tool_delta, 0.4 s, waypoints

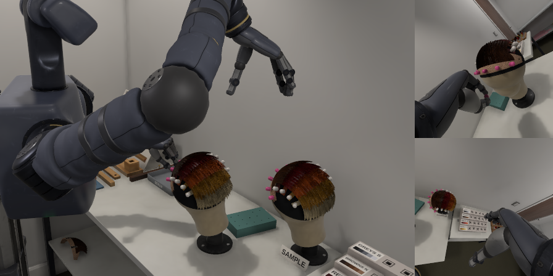R 114 230 897, 0 100 0, 98 0 21, 96, tips 15 -12 123, 21 106 124, 4 106 125, -13 107 122, -28 104 102. L -95 618 1332, 54 83 -10, -77 54 33, 0, tips 15 -37 124, 17 -58 126, 7 -45 63, -10 -42 56, -22 -41 51. Base. Camera 849, 1 36 93, 100 -3 0

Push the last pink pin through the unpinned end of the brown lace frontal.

R499501501 L574522477529480505500t503486495i502515494m500500500r500500500l501501500 B500500500
